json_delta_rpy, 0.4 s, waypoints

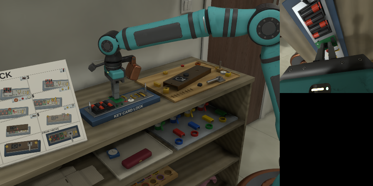R 764 257 69, 0 0 -100, 87 -49 0, 12. Base. Camera 32 1051 592, 54 -72 -43, -81 -59 -4

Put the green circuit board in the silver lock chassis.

{"arm": {"position": {"x": 0.2, "y": -1.0, "z": -5.7}, "rotation": {"roll": 0.1, "pitch": 0.0, "yaw": 0.1}, "grip": 0.00}, "base": {"forward": 0.0, "left": -0.2, "turn_left": 0.0}}
